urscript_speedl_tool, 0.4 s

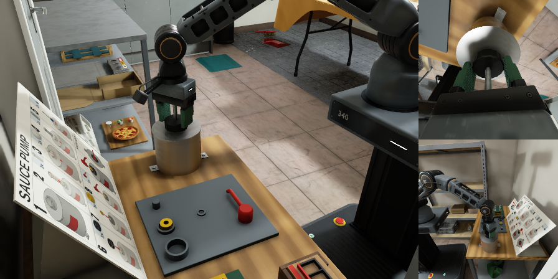R -91 439 797, 0 100 0, -86 0 51, 57. Camera 577, -1 54 84, 100 2 0

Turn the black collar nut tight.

speedl(in_tool([0.000, -0.001, 0.000, 0.00, 0.01, 0.38]), a=5)
rq_move(127)
